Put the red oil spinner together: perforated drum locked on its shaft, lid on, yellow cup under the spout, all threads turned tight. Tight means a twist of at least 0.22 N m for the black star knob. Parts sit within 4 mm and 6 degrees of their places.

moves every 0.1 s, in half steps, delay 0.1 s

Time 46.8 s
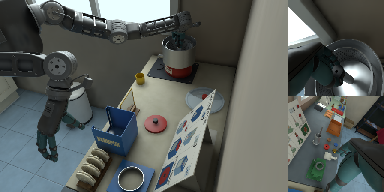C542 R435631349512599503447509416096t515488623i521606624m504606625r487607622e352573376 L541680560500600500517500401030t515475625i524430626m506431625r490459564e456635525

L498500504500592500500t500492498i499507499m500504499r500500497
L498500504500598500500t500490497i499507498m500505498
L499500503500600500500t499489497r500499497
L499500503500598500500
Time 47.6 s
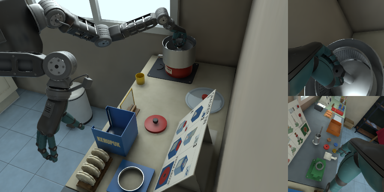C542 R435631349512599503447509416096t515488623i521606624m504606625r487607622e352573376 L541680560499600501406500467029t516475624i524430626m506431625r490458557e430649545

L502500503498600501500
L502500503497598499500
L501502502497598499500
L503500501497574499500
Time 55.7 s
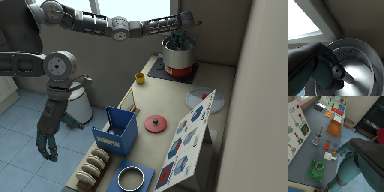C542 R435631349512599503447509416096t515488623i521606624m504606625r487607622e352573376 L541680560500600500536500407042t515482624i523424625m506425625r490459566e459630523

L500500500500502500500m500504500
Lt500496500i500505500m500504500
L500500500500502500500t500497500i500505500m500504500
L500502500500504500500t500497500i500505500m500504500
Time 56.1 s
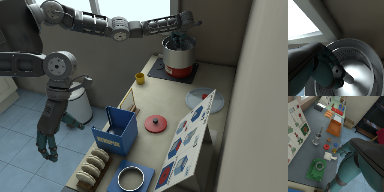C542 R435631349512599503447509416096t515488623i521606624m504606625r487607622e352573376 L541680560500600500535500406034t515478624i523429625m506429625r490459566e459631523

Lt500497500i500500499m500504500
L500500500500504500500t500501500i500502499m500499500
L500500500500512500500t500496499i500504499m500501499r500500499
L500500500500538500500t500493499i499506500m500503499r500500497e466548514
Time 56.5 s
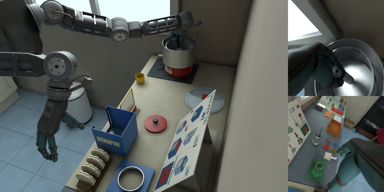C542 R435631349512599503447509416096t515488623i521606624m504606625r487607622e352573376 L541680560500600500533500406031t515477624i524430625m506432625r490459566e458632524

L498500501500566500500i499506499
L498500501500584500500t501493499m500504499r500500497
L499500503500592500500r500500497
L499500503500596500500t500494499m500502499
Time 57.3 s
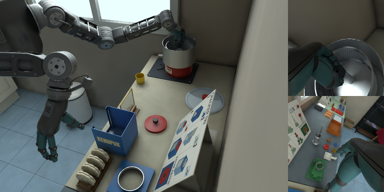C542 R435631349512599503447509416096t515488623i521606624m504606625r487607622e352573376 L541680560500600500428500430029t516476624i523431625m506432625r490459559e433650540

L501500502500596500500t499491498m500504499
L501500502500598500500r500499498
L503502501500598500500
L502502499498598501500r500499499
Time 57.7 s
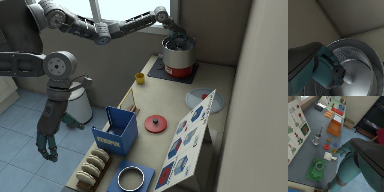C542 R435631349512599503447509416096t515488623i521606624m504606625r487607622e352573376 L541680561500600500400500493029t516475624i524431626m506432625r490458556e429647549

L502502499498596501500
L502500499498570501500
L500500500
hold
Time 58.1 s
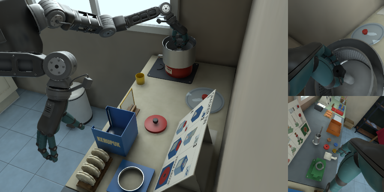C542 R435631349512599503447509416096t515488623i521606624m504606625r487607622e352573376 L542680561501600500415500553028t516476624i524432626m506433625r490457555e437637551

Lt499493498i499506498m500502499
Lt499495499i499505499m500501500
L500500500500498500500t500498500i499502500
L500500500500494500500t501500500i500499500m500499500
L498502501501466502500t500502500i500497500m500498500
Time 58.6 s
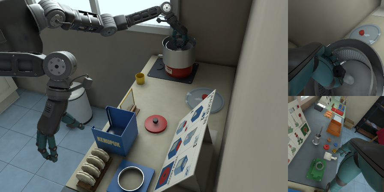C542 R435631349512599503447509416096t515488623i521606624m504606625r487607622e352573376 L542680561500600500416500555030t515476624i524431626m506432625r490457555e438636550

L498502501501430502500t500504500i500495500m500495500
L497502499500408500500t500506500i500493500m500494500r500501503
L496500498499404498500t500504500i500496500m500495500r500502506
L499498498499404498500m500497500r500503507e484536474
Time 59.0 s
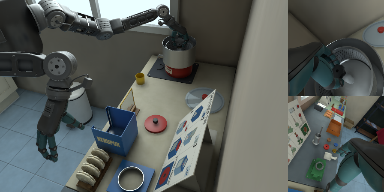C542 R435631349512599503447509416096t515488623i521606624m504606625r487607622e352573376 L541681561499600500401499515039t515480624i524426626m506428625r490457556e431643551

L500498500499402498500r500501506
L501498497500402500500r500500504
L499500498500402500500r500500503
L500498500500402500500
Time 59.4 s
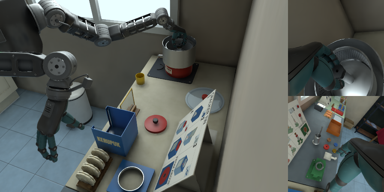C542 R435631349512599503447509416096t515488623i521606624m504606625r487607622e352573376 L541680560500600499419500441043t515482624i524424626m506425625r490460565e432649542

L500500500500402500500
L502500499501402502500
L502500499501402502500
L501500497501408502500
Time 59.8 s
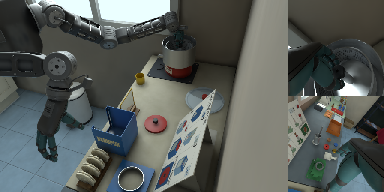C542 R435631349512599503447509416096t515488623i521606624m504606625r487607622e352573376 L541680560500600500469500405043t515483624i524424626m506425625r490460566e442647534

L501500497500416500500
L499500498500432500500e564426467
L500500500500462500500
hold
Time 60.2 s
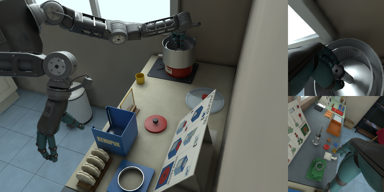C542 R435631349512599503447509416096t515488623i521606624m504606625r487607622e352573376 L541680560500600500529500404043t515483624i524424626m506425625r490460566e457633524

L497502499498498501500
hold
hold
hold
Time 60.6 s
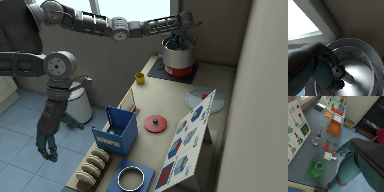C542 R435631349512599503447509416096t515488623i521606624m504606625r487607622e352573376 L541680560500600500535500406043t515483624i524424626m506425625r490460566e459631523

L500500500500502500500t500498500i499504499m500502500
Lt500495500i499507499m500505500
L501500502500502500500i500506500
L500502500500502500500t500496500i500504500m500505500
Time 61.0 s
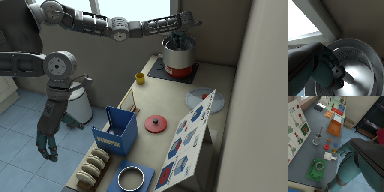C542 R435631349512599503447509416096t515488623i521606624m504606625r487607622e352573376 L541680560500600500534500406036t515480624i523429625m506428625r490460566e459631523

L500500500500504500500t500496500i500504500m500505500
Lt500496500i500501500m500505500
L500500500500504500500t499500500m501500500
L502500499500512500500t500495499i500503499m500501499
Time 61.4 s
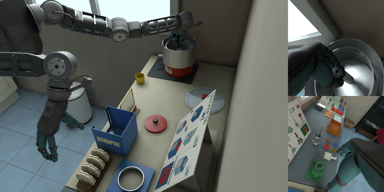C542 R435631349512599503447509416096t515488623i521606624m504606625r487607622e352573376 L541680560500600500532500405031t515478625i524431626m506432626r490460566e458632524

L500502500500540500500t500491498i499505499m500503498r500500497e463552516
L498500501500570500500
L498500504502586499500t501493499i499505499m500505499r500500497
L499500503502594499500t501492499i500506499r500500497
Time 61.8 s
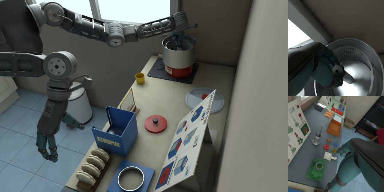C542 R435631349512599503447509416096t515488623i521606624m504606625r487607622e352573376 L541680560500600500497500400029t515476624i523431625m506432625r490460563e451641527

L499500503500596500500t500491498
L499500503500596500500t500492498i500505499m500503499r500499497
L501500502500596500500t500491498r500499497
L501500502500596500500t500490498i499506499m500504499e454498547
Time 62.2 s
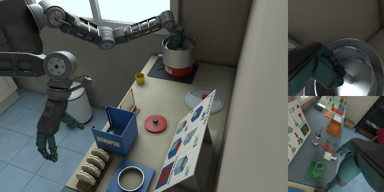C542 R435631349512599503447509416096t515488623i521606624m504606625r487607622e352573376 L541681560500600500433500426029t516476624i524431625m506433625r490459560e436650538

L501500502500596500500r500499497
L501500502500596500500m500504498
L503500501498598501500t499491498i499507498
L503500501498598501500r500499499
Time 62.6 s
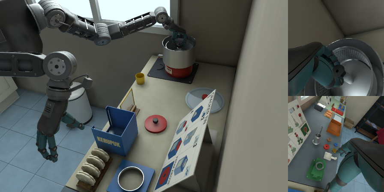C542 R435631349512599503447509416096t515488623i521606624m504606625r487607622e352573376 L541681561500600501401500486029t516475624i524431626m506433625r490458556e428648547

L503500501498596501500
L502500499498594501500
L502500499500566500500
L500500500499528498500
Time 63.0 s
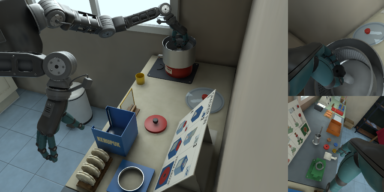C542 R435631349512599503447509416096t515488623i521606624m504606625r487607622e352573376 L542681561500600500414500551029t516476624i524431625m506433625r490457556e436638551

hold
hold
L500500500501496502500t499492498i499505499m500503499
L500500500501486502500t499497500i500502500m500501500
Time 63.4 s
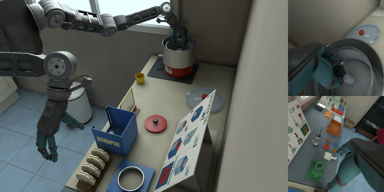C542 R435631349512599503447509416096t515488623i521606624m504606625r487607622e352573376 L542681561501600500417501556029t516476624i524431625m506433625r490457556e438636550

L498500501501456502500t500501500i500499500m500499500
L498500501500424500500t501502500i500497500m500497500
L497500499499406498500t501504500i500495500m500495500
L497500499499402498500t501505500i500494500m500494500r500501504
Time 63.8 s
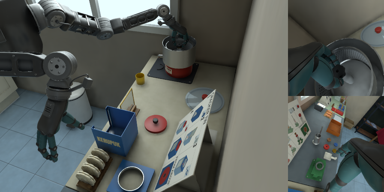C542 R435631349512599503447509416096t515488623i521606624m504606625r487607622e352573376 L541681561500600500402500520034t515478624i524429626m506430625r490457556e432641551

L500500500499402498500i499496500r500502506e490534473
L500498500500404500500t499502500r500502507
L499500498500402500500i499500500m500499500r500501505
L501500497500402500500i500501500r500500504
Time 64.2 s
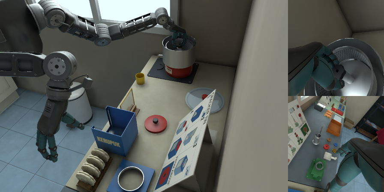C542 R435631349512599503447509416096t515488623i521606624m504606625r487607622e352573376 L541681561500600500417500444043t515482624i523424626m506425625r490460563e430649544

L502500499500402500500
L500498500500404500500
L500500500500404500500
L499500498501404502500r500500501
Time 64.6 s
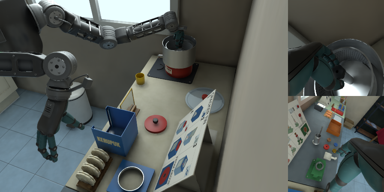C542 R435631349512599503447509416096t515488623i521606624m504606625r487607622e352573376 L541680560501600500464500407043t515482624i523425626m506425625r490459565e439648536

L501500497499410503500
L502500496498416501500e576424456
L500500500500440500500
L499498503501472502500
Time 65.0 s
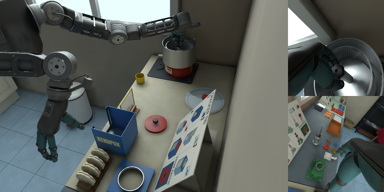C542 R435631349512599503447509416096t515488623i521606624m504606625r487607622e352573376 L541680560500600500530500405043t515482624i523425626m506425625r490459566e457633524

hold
L500502500500500500500
Lt500499500i500502500
Lt500495500i500505500m500504500
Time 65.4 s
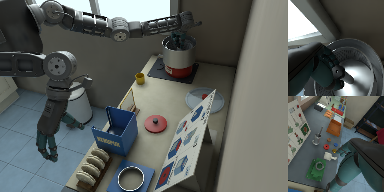C542 R435631349512599503447509416096t515488623i521606624m504606625r487607622e352573376 L541680560500600500533500406043t515482624i523425626m506425625r490459566e459631523

L500500500500502500500t500495500i500505500
Lt500495500i500506500m500504500
L500500500500502500500t500496500i500506500m500504500
Lt500501500i500503500m500504500
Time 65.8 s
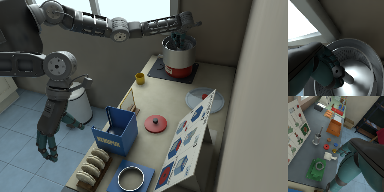C542 R435631349512599503447509416096t515488623i521606624m504606625r487607622e352573376 L541680560500600500532500405033t515478624i524431626m506429625r490459566e458632523

L500500500500504500500t500501500i500500499m500504501
L499500498500506500500m500504500
L499500498500506500500t500496499i500504499m500500499
L502500499499528498500t500492499i500506500m500502499r500500498
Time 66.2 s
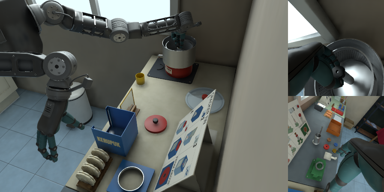C542 R435631349512599503447509416096t515488623i521606624m504606625r487607622e352573376 L541680560500600500529500404032t515479625i524431625m506433626r490459566e457633524

L500500500499560498500m500502499r500500497e445564529
L497500502500584500500t501493499i499507499m500504499
L499500503500598500500t502492498i499507498m500505498r500500497
L499500503500606500500t501491498i499508498r500500497
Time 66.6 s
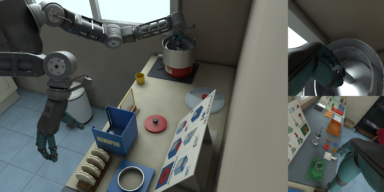C542 R435631349512599503447509416096t515488623i521606624m504606625r487607622e352573376 L541680560500600500483500401029t515476624i524432626m506432625r490459563e448643529

L499500503500608500500t500490498
L501500502502608499500t500489498r500499497e437514555
L500500500500610500500t499489498
L500500500500608500500r500499497
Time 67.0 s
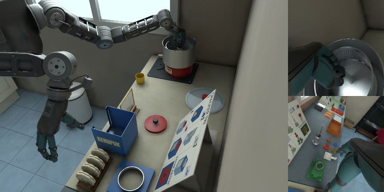C542 R435631349512599503447509416096t515488623i521606624m504606625r487607622e352573376 L541681561500600500418500442028t516476624i524432626m506433625r490459559e433650541

L501500502500604500500
L501502502498602501500
L501502502498600501500t499491498i498509498r500499498
L503502501498596501500
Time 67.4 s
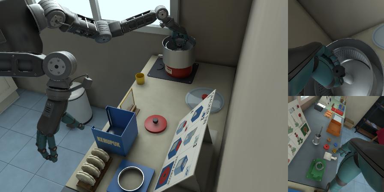C542 R435631349512599503447509416096t515488623i521606624m504606625r487607622e352573376 L541681561500600500401500514028t516475624i525432626m506433625r490458557e430645549

L502500499500566500500
L500500500500528500500
L498500501498506501500
hold
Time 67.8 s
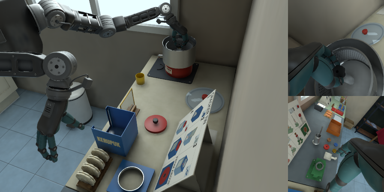C542 R435631349512599503447509416096t515488623i521606624m504606625r487607622e352573376 L542681561501600500414501550028t516476624i524432626m506433625r490457556e436638550

hold
L500500500501496502500t499492498i499507498m500503499
L500500500501486502500t500497499i500503499m500501499
L498502501498454501500t500501500i500499500m500499500
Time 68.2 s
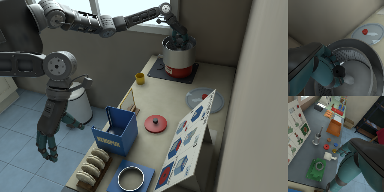C542 R435631349512599503447509416096t515488623i521606624m504606625r487607622e352573376 L542681561500600500413500549029t515476624i524432626m506433625r490457556e436638550

L497500502498422501500t501502500i500497500m500497500
L497500502500406500500t501504500i499495500m500495500
L500500500500404500500t500507500i499492499m500493500r500501504
L499500498500400500500t499504500r500501505
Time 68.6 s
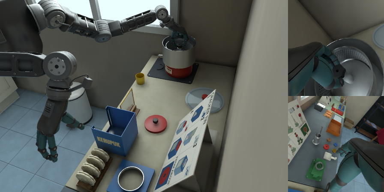C542 R435631349512599503447509416096t515488623i521606624m504606625r487607622e352573376 L541681561500600500401500487040t516481624i524426626m506427625r490457557e428646549

L499500498500396500500t499501500i500497500r500501505
L501500497500394500500i500501500r500501505
L501500497500392500500r500501505
L502500499500392500500
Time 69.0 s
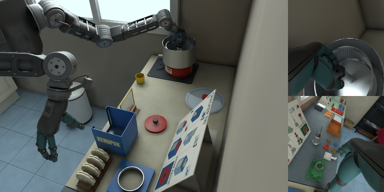C542 R435631349512599503447509416096t515488623i521606624m504606625r487607622e352573376 L541681560500600499430499429044t515482624i523423625m506424625r490459563e432649543

L500500500500392500500
L499500498501398502500
L501500497501408502500
L502500499501422502500r500501501
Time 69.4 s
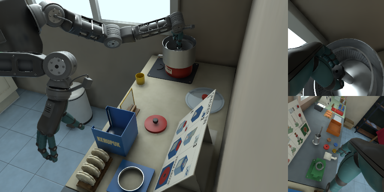C542 R435631349512599503447509416096t515488623i521606624m504606625r487607622e352573376 L541680560500600500498500400043t515482624i523424625m506424625r490459565e447644531

L500498500501452502500
hold
L496502500500498500500
hold
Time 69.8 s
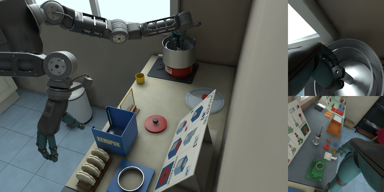C542 R435631349512599503447509416096t515488623i521606624m504606625r487607622e352573376 L541680560500600500527500404043t515482624i523424625m506424625r490460566e457634524

hold
Lt500495500i500504500m500504500
L502500499500502500500
Li500504500m500504500
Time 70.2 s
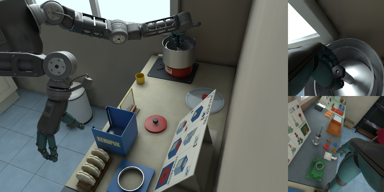C542 R435631349512599503447509416096t515488623i521606624m504606625r487607622e352573376 L541680560500600500527500404039t515480624i523426625m506426625r490460566e456635524

L500500500500502500500t500496500i500504500m500504500
L500500500500502500500t500496500i500504500m500504500
L500500500500504500500t500496500i500504500m500504500
L500500500500506500500t500501500i500499500m500501500
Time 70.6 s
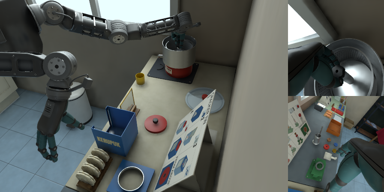C542 R435631349512599503447509416096t515488623i521606624m504606625r487607622e352573376 L541680560500600500525500403031t515476625i523430625m506430625r490460566e456635524

L500500500500512500500t500496499i500502500r500500499
L500502500498544501500t500491498i500504499m500503499r500500497e462546514
L499500503500578500500
L498500504500598500500t501493499r500500497
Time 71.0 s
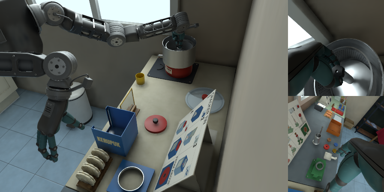C542 R435631349512599503447509416096t515488623i521606624m504606625r487607622e352573376 L541680560500600500502500400030t515475624i524430625m506431625r490460564e452640526

L499500503500602500500t501491498i499505499m500504499r500500497
L500500504500604500500t500490498
L500500504500604500500r500499497
L502500503500606500500r500499497e449502550
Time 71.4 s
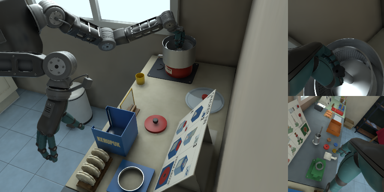C542 R435631349512599503447509416096t515488623i521606624m504606625r487607622e352573376 L541681560499600500434499425029t516475624i523430625m506431625r490460561e437650536

L501500502500606500500
L501500502499604498500r500499497
L501500502497604499500
L501500502498604501500
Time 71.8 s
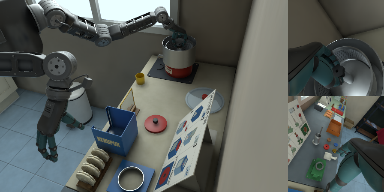C542 R435631349512599503447509416096t515488623i521606624m504606625r487607622e352573376 L541681561500600500400500491029t516474624i523430625m506431625r490459557e429649546

L503500501500598500500i500506499r500498499
L503500501499568498500
hold
hold
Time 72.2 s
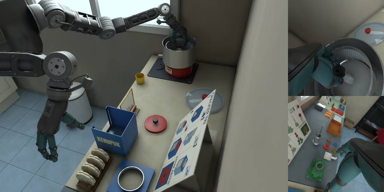C542 R435631349512599503447509416096t515488623i521606624m504606625r487607622e352573376 L541681561500600501412500547029t516474624i524430625m506431625r490457556e435640550

hold
L500500500498496501500t499494499i499504499m500503499
L500500500500486500500t500499500i500501500m500501500
L500500500500452500500t500502500i500498500m500498500e479540480
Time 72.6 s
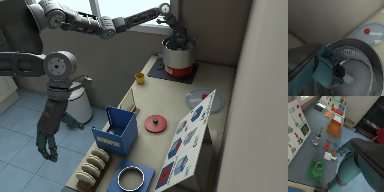C542 R435631349512599503447509416096t515488623i521606624m504606625r487607622e352573376 L541681561500600500411500545029t516475624i524430625m506431625r490456556e436639550

L498502501500418500500t501503500i500496500m500496500
L497502499500400500500t500506500i500494500m500494500r500501502
L497500499500396500500t500506500i500496500r500501505e486540466
L500498500499394498500m500497500r500501505
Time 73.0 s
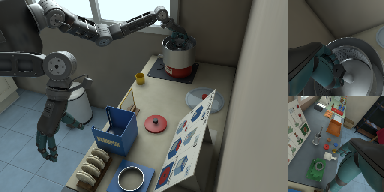C542 R435631349512599503447509416096t515488623i521606624m504606625r487607622e352573376 L541681561499600500401499488039t516480625i524425625m506426625r490457557e430648546

L501500497499390498500t500501500r500501505
L501500497500390500500r500501505
L501500497501390502500r500502504
L501498497501390502500r500501503
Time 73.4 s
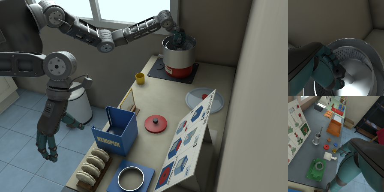C542 R435631349512599503447509416096t515488623i521606624m504606625r487607622e352573376 L541681560500600499438499421043t515482625i524424625m506424625r490459564e434652535

L501498497501394502500
L500498500501426502500
hold
L497502502501494502500
